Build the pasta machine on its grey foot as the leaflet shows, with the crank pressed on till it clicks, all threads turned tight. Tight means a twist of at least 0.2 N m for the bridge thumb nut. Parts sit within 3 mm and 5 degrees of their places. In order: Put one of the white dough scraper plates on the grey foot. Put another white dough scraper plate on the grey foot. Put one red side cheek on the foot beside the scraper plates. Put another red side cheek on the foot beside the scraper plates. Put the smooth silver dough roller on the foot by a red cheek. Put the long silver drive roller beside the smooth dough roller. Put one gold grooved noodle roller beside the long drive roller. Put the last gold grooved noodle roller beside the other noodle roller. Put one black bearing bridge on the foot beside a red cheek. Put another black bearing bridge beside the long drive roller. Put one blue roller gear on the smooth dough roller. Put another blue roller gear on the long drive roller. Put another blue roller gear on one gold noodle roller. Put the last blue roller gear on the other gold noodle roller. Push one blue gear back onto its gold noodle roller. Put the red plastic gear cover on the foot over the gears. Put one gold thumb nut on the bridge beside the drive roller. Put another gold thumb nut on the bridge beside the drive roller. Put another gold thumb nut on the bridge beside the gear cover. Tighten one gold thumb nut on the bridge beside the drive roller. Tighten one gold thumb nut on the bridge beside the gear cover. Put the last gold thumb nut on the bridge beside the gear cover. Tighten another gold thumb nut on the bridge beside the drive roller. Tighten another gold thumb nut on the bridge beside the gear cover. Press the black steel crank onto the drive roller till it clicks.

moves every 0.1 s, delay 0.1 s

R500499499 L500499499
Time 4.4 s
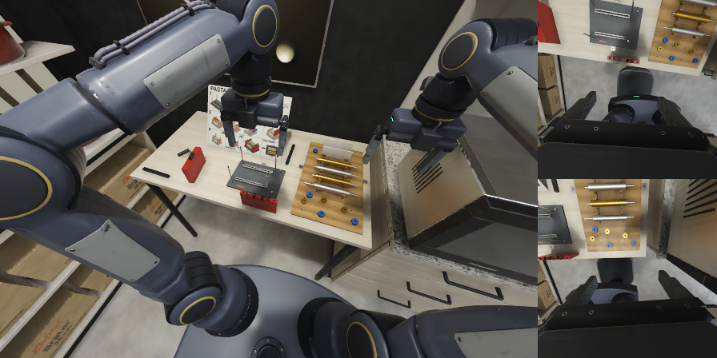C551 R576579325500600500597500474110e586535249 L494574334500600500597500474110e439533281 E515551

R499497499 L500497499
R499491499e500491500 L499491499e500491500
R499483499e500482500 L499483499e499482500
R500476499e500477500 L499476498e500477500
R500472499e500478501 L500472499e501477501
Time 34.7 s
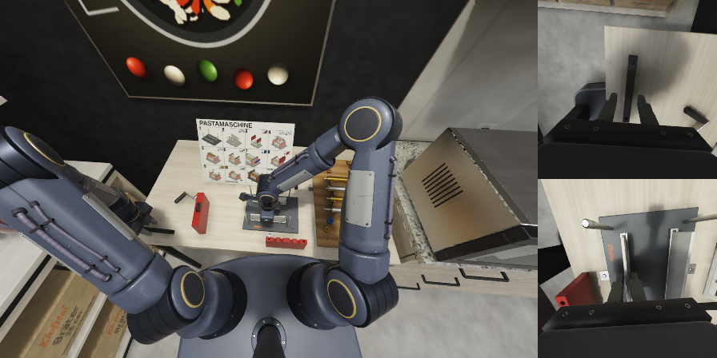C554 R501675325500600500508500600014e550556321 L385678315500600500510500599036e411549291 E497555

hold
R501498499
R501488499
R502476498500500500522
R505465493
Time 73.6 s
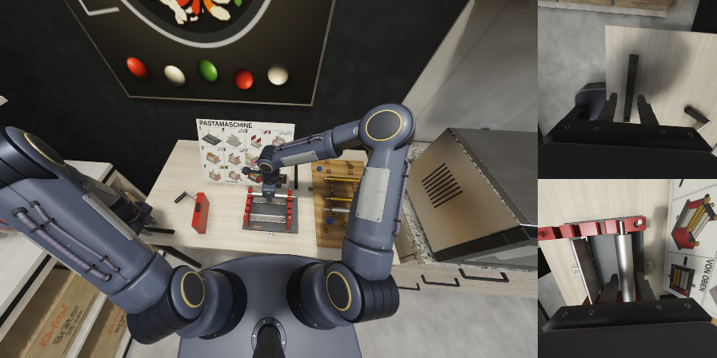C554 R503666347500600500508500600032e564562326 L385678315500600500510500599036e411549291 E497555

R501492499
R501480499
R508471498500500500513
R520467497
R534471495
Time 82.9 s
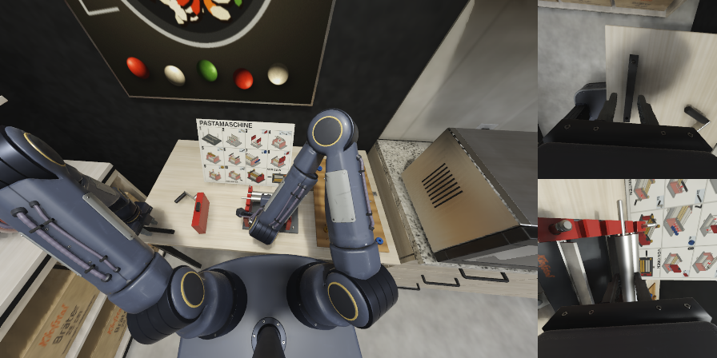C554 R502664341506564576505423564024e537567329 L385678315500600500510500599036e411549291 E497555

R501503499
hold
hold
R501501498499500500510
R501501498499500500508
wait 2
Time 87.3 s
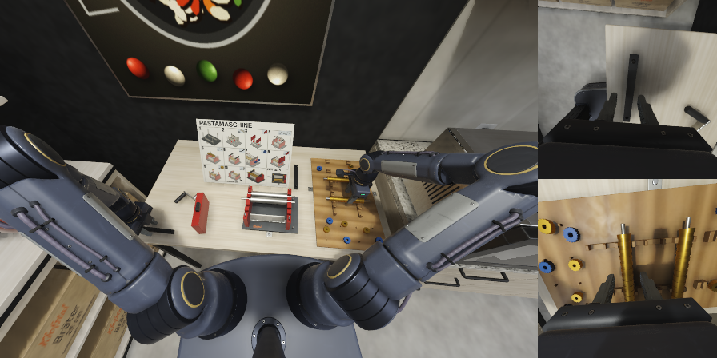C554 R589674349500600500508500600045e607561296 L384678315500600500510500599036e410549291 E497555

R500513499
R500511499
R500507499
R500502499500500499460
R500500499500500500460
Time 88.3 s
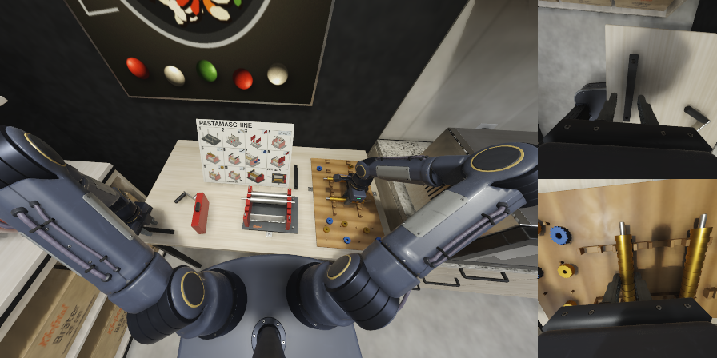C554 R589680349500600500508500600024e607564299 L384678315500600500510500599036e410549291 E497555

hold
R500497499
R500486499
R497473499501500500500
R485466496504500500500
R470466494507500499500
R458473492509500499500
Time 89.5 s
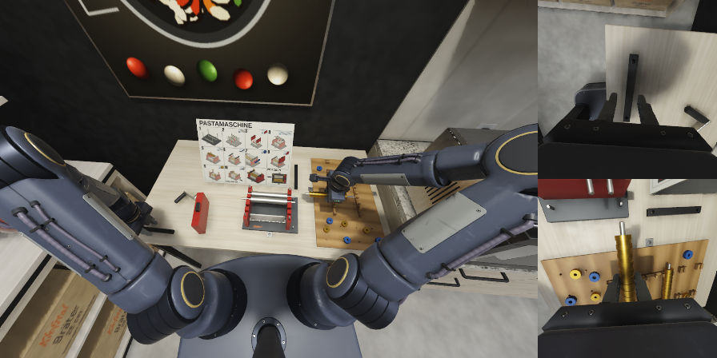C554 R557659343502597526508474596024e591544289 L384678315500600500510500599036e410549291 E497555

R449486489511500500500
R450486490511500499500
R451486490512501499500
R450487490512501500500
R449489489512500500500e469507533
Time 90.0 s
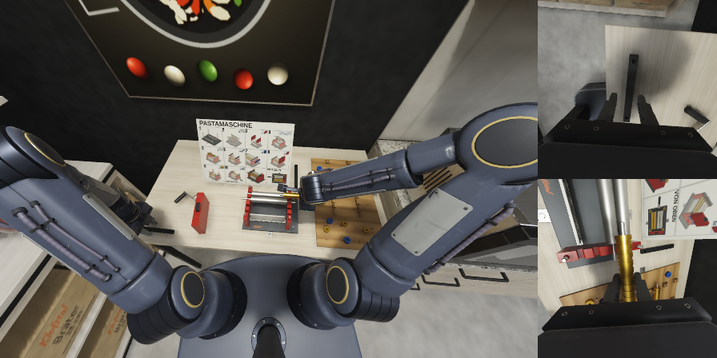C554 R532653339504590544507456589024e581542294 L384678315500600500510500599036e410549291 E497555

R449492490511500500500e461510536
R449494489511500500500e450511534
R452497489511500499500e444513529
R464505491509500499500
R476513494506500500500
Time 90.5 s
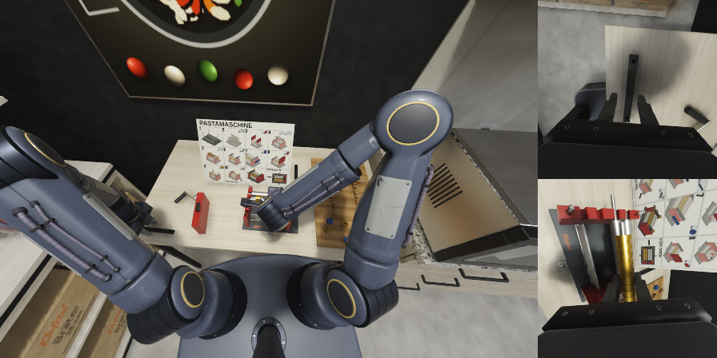C554 R505651333505578562506437578024e552548314 L385678315500600500510500599036e411549291 E497555

R489518497
R498518499
R501511499
R501503498
hold
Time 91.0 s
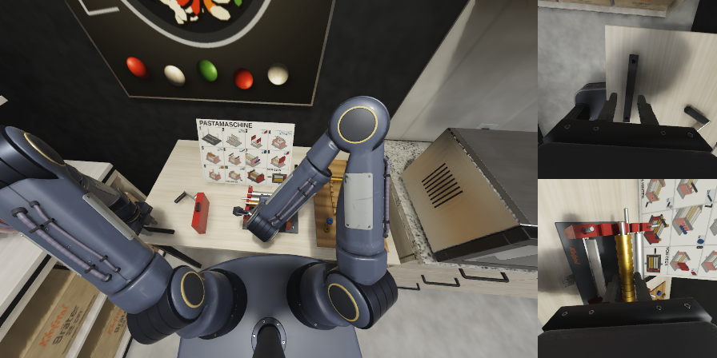C554 R501658333505577564506436576024e543554319 L385678315500600500510500599036e411549291 E497555

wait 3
R502499499
hold
R502499500
hold
R501498499
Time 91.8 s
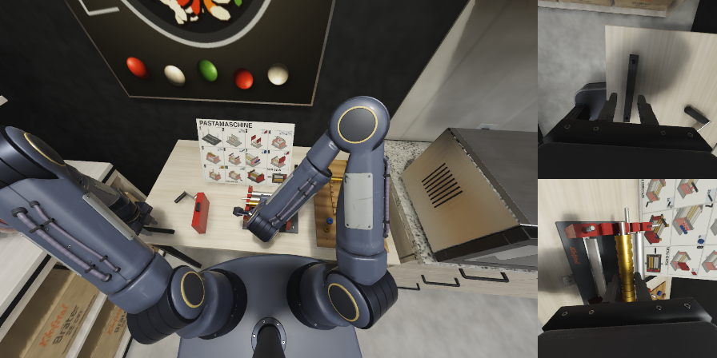C554 R502658333505577564506436577024e544554320 L385678315500600500510500599036e411549291 E497555

hold
R501500499
R501502500
R501504500
R501504499
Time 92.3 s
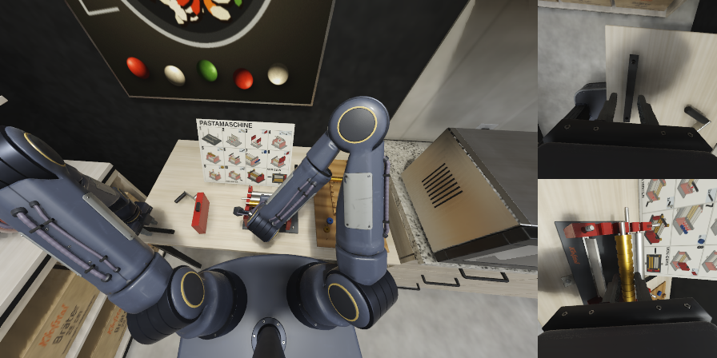C554 R502659333505577564506436577024e544554320 L385678315500600500510500599036e411549291 E497555

R501504499
R501503499
R501504499
R501504498
R501504499
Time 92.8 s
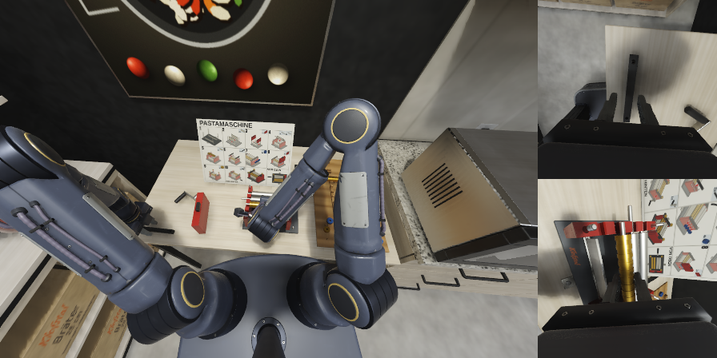C554 R502662333505577564506436577024e541557322 L385678315500600500510500599036e411549291 E497555

R501504499
R501504499
R501504499
R501504499
R501504499
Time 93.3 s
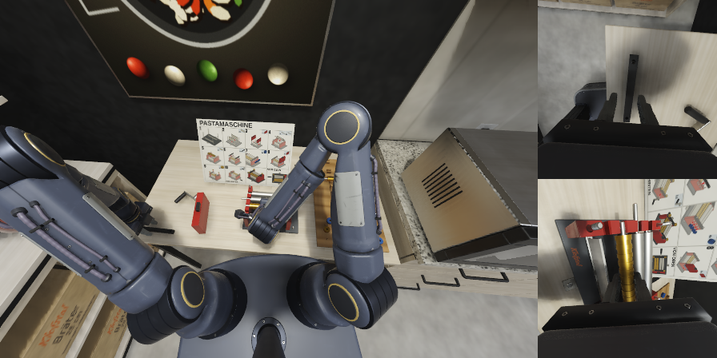C554 R502665333505577564506436577024e540559323 L385678315500600500510500599036e411549291 E497555

R501503499
hold
hold
R501500499500500500510
R501500499500500500508
hold
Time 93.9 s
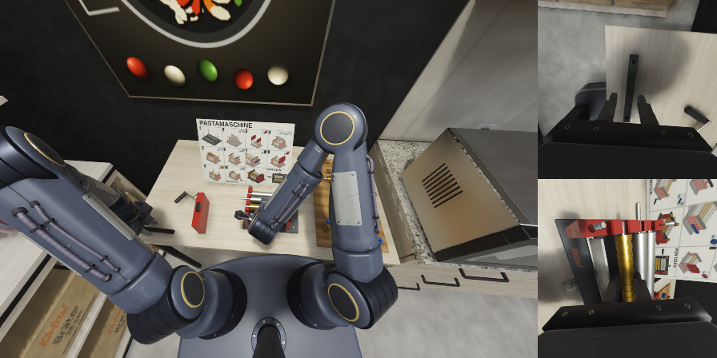C554 R502666333505577564506436576030e539560324 L385678315500600500510500599036e411549291 E497555

hold
hold
R501498497
R501489490
R503479484500500500513
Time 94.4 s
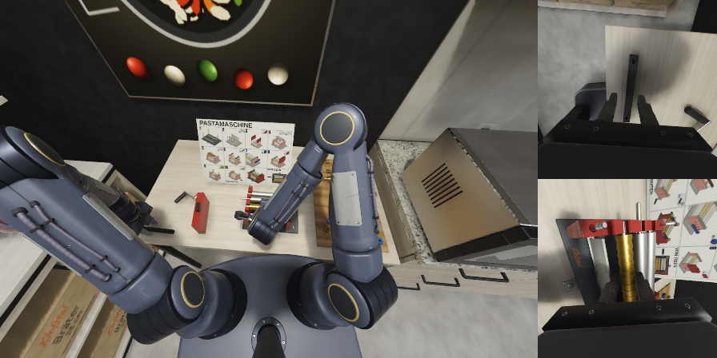C554 R502665332505577564506436576032e539560324 L385678315500600500510500599036e411549291 E497555

R515473490497500500500
R529473501493500501500
R540479514491500501500
R546486522490500501500
R547494525490500501500
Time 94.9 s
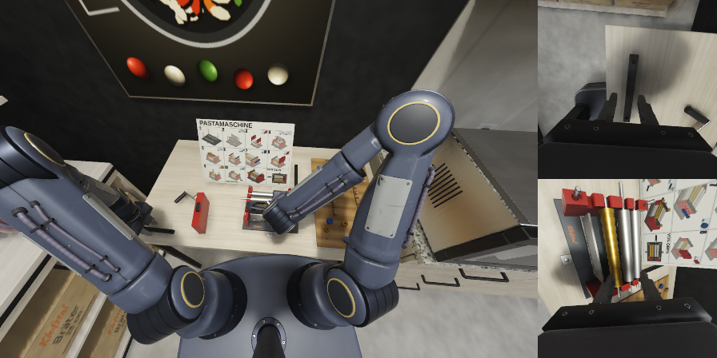C554 R517653334504584554507446584045e566545308 L385678315500600499510500599036e411549291 E497555

R547498526490500501500
R547503526490500501500
R548507526490500501500e530503484
R546511524490500500500e525508494
R547512525491500500500e522511499
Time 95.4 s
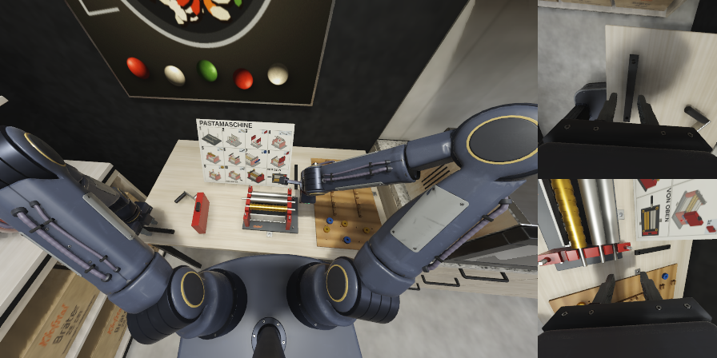C554 R541655348503593537508463592045e585545296 L384678315500600500510500599036e410549291 E497555

R546512524491500500500e521513503
R545512524491499501500e522517507
R545513524490499501500e523521510
R545513524490500500500e523524512
R545513523490500500500
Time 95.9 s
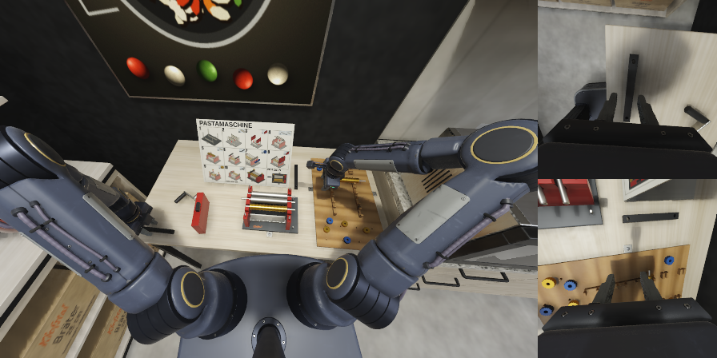C554 R566662362501598520508480598045e597554299 L384678315500600500510500599036e410549291 E497555

R545512524491500501500
R545512524491500501500
R544512523491499500500
R536510519492499500500
R528507515494500500500
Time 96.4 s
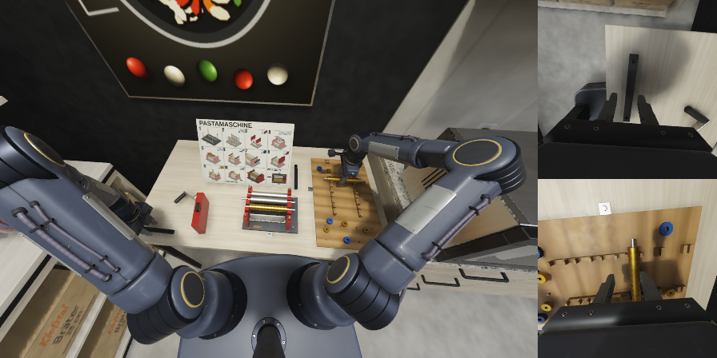C554 R588669374500600502508498600045e605570308 L384678315500600500510500599036e410549291 E497555

R515503507
R505501501
R500499499
hold
hold
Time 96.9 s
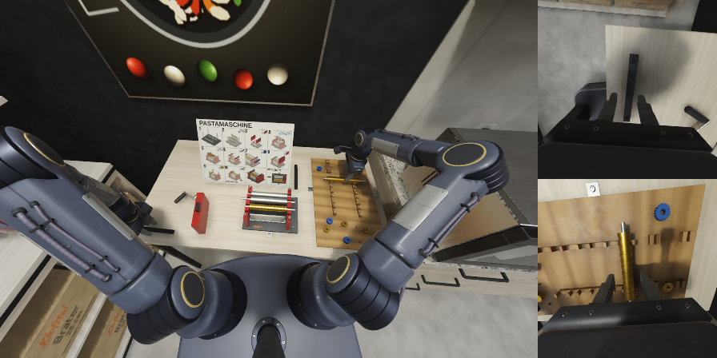C554 R592670376500600500508500600045e606572309 L384678315500600500510500599036e410549291 E497555

hold
R499499499
hold
R499499499
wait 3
R499507499
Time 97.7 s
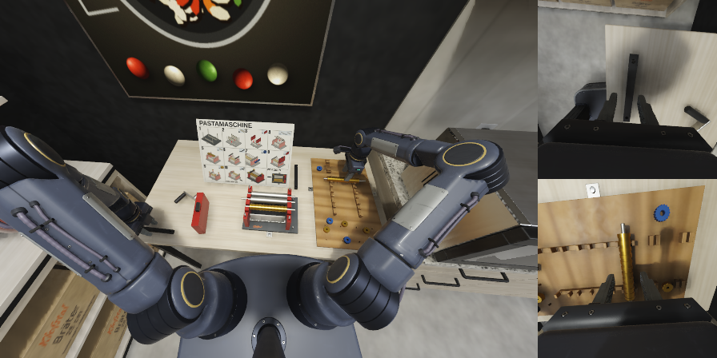C554 R592670376500600500508500600045e605572309 L384678315500600500510500599036e410549291 E497555

R499514499
R499517499
R499514499
R500513499
R500512499500499500500
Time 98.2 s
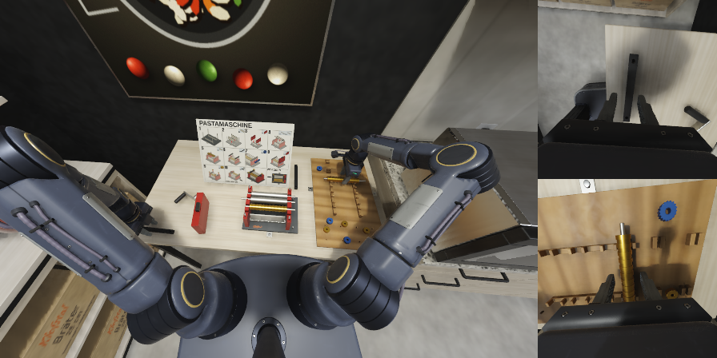C554 R591677376500600500508500600045e606575311 L384678315500600500510500599036e410549291 E497555

R500507499
R500502499500500500460
R500499499500501500460
R500499499500501500460
hold
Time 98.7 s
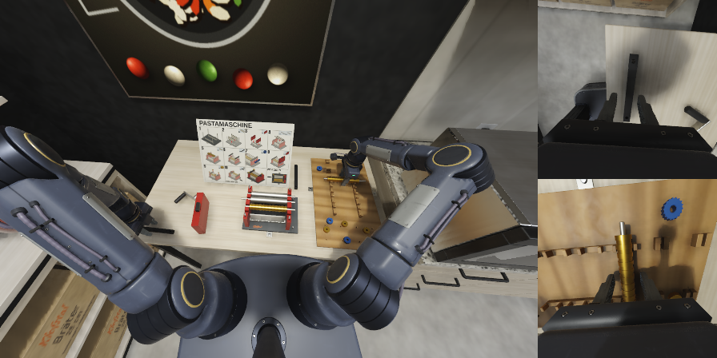C554 R591680376500600500508500600045e606577313 L384678315500600500510500599036e410549291 E497555

R500499499500500500462
hold
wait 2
R500497499
R500485499e501495495
R497471498501500500500e500486491
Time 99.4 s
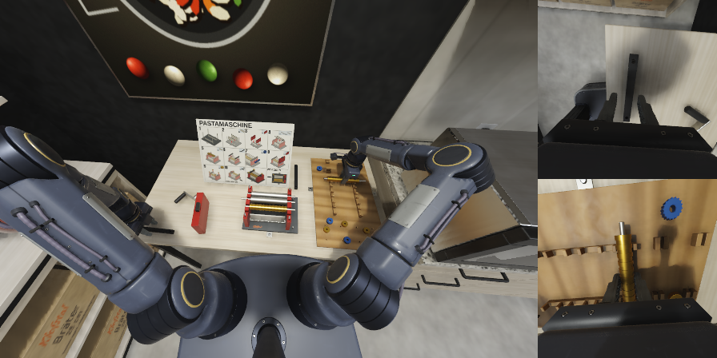C554 R591679376500600500508500600024e606577313 L384678315500600500510500599036e410549291 E497555

R485463494504500499500e495474485
R470463489508500499500
R459469486511500499500
R454475484512500499500
R451479483512500500500
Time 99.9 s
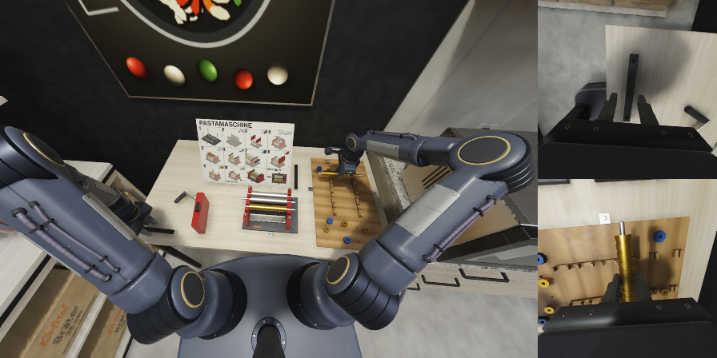C554 R575661371502599515508485598024e600559302 L384678315500600500510500599036e410549291 E497555

R451479482512499500500
R452481480512500499500
R451483478513500499500e476477489
R453487476513500499500e478482493
R452489473513500500500
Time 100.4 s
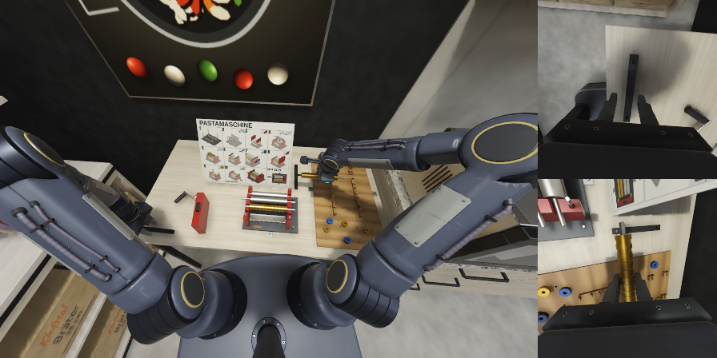C554 R550653361504593538507462592024e588546296 L384678315500600499510500599036e410549291 E497555

R455492471513500500500
R456495469512500499500
R457497468512500499500
R456498467513500500500
R457497468513501500500
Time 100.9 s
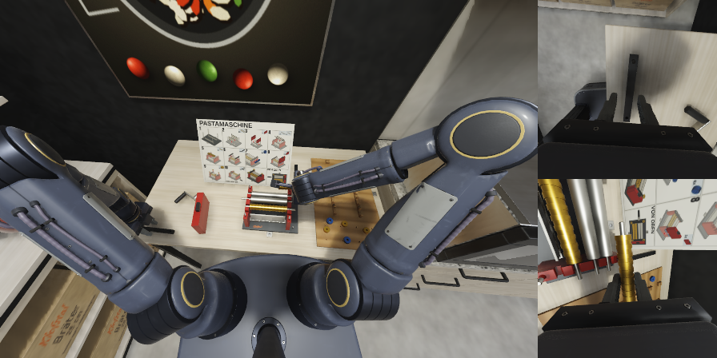C554 R526651344505581558506442581024e574544302 L384678315500600500510500599036e410549291 E497555

R457497468513501500500e447514536
R457497468512500499500
R458499468512500499500
R467505474510500499500
R478513482507500500500
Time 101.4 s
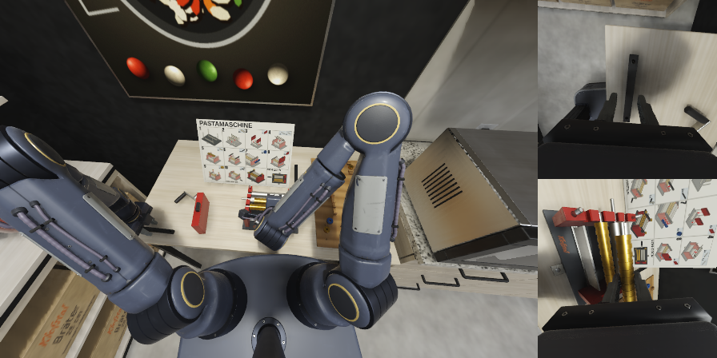C554 R504651329506567574505425566024e540552316 L385678315500600500510500599036e411549291 E497555

R490518491
R497520496501500500500
R501512498
R501503499
R501499499
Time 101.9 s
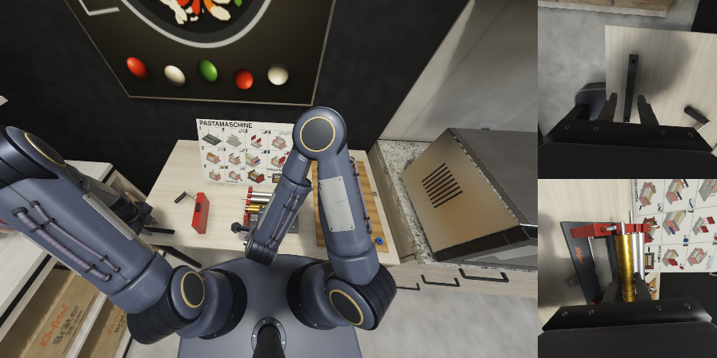C554 R501658327506565576505424564024e528559320 L385678315500600500510500599036e411549291 E497555

hold
hold
hold
R502499499501500500500
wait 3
R501500499
R501502499
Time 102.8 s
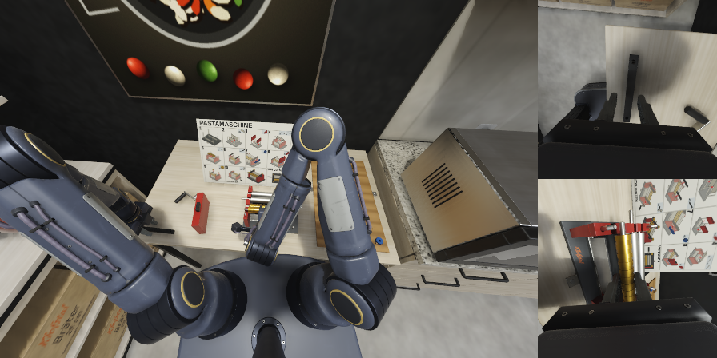C554 R501658327506564576505423564024e527559320 L385678315500600500510500599036e411549291 E497555

R501503499
R501504499
R501504499
R500504499
R500504498
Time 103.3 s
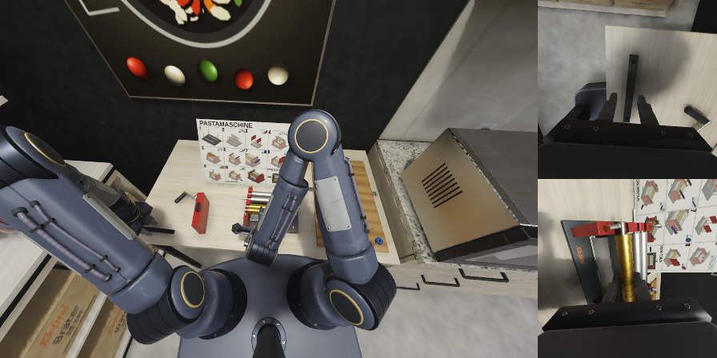C554 R501661327506564576505423564024e525562321 L385678315500600500510500599036e411549291 E497555

R501504498
R501504499
R501504499
R501504499
R501504499
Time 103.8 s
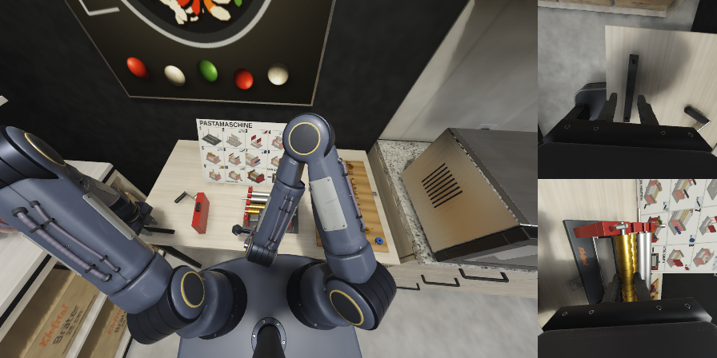C554 R501663327506564576505423564024e523564322 L385678315500600500510500599036e411549291 E497555

R501504499
R501504499
R501503499
hold
hold
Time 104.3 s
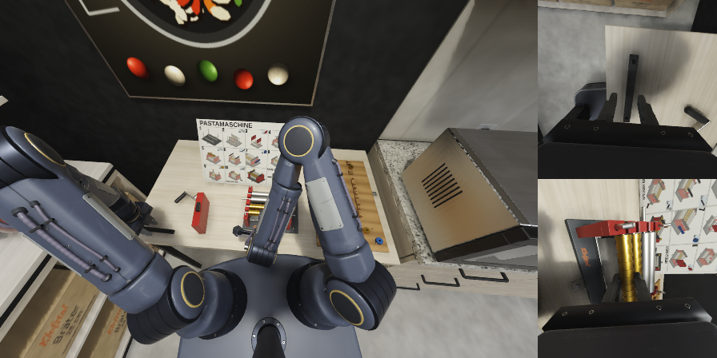C554 R501665327506564577505423564024e521566323 L385678315500600500510500599036e411549291 E497555

R501500498499500500510
R501500498499500500508
hold
hold
hold
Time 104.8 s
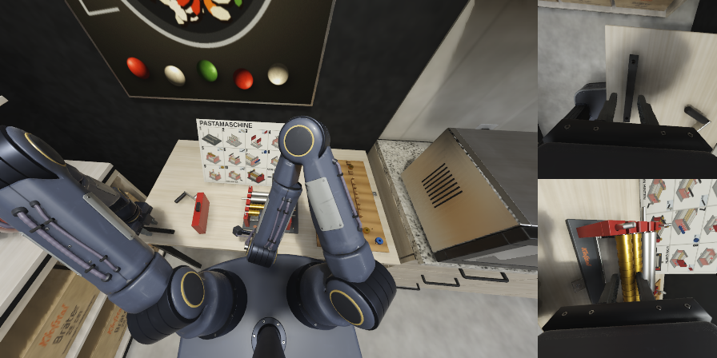C554 R501665326506564576505423564032e522566323 L385678315500600500510500599036e411549291 E497555

R501498497
R501491489
R501483482500501500497
R504477488499504503500
R508475501498508506500e533478495
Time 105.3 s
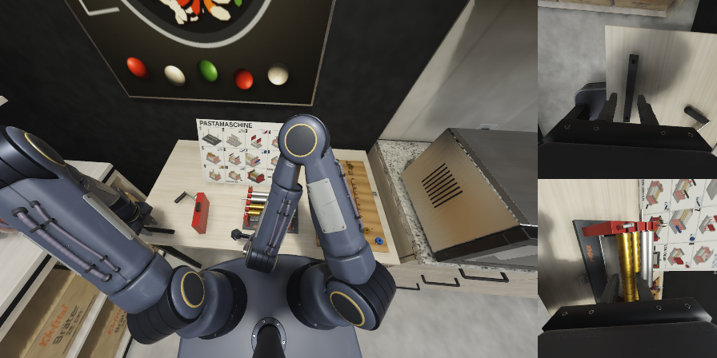C554 R502659322507565576508424565029e523561319 L385678315500600500510500599036e411549291 E497555

R513477516497512508500e550479499
R516480528496515509500
R517483533496515510500
R516484532496515510500
R517485532496515510500
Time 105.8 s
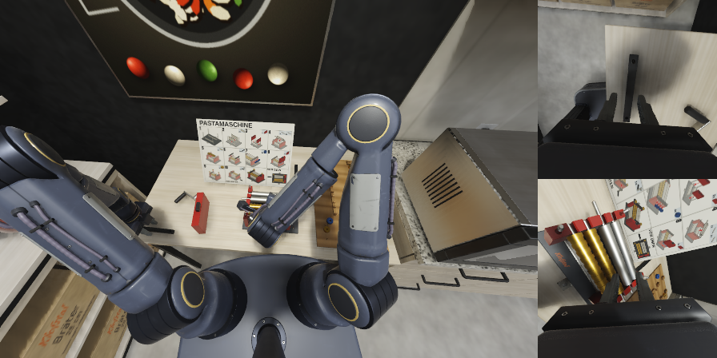C554 R509649335514572568536432564029e551551317 L385678315500600499510500599036e411549291 E497555

R518486532495515510500
R520488533495515510500
R521491531496514510500
R523494531496515510500
R524496531496515510500
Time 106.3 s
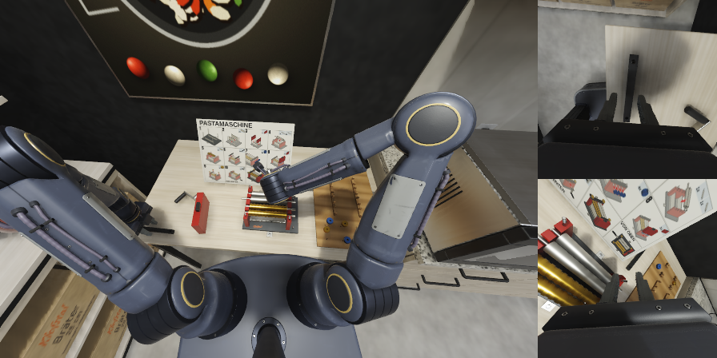C554 R518644351517580558561445557029e566548311 L385678315500600500510500599036e411549291 E497555

R524498531496515510500
R524499530496514510500e521507500
R523503528496514510500
R522507526496515510500
R518512521496515509500
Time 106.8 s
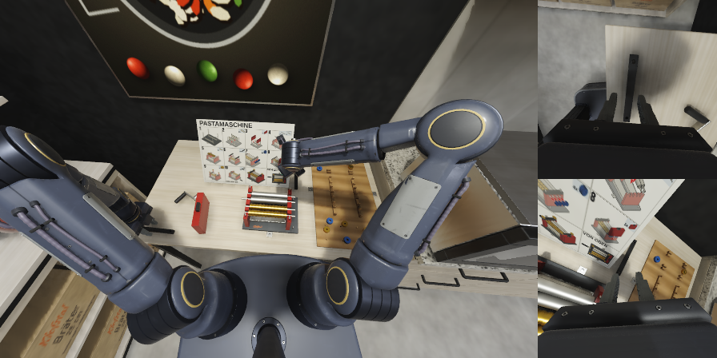C554 R531645369516588545585465538029e579551310 L384678315500600500510500599036e410549291 E497555

R515516517496515509500
R511522512496514510500
R509527509496515510500
R505533504496515510500
R502536501496514510500e505523518
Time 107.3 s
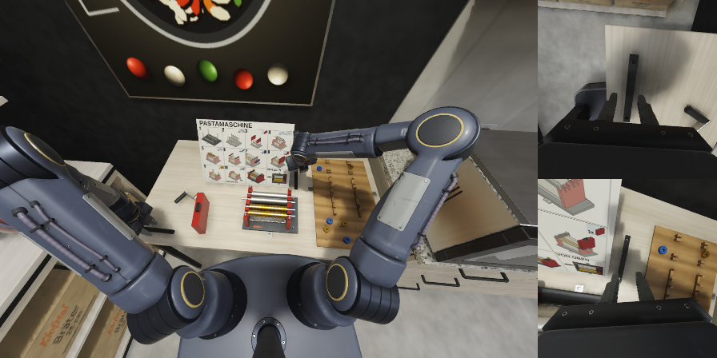C554 R536658375511593534597483515029e582559317 L384678315500600500510500599036e410549291 E497555

R500540499496515510500e504526519
R499540498496514510500e504526518
R499532498497511508500e503521513
R500523498498509506500
R500512498499505503500
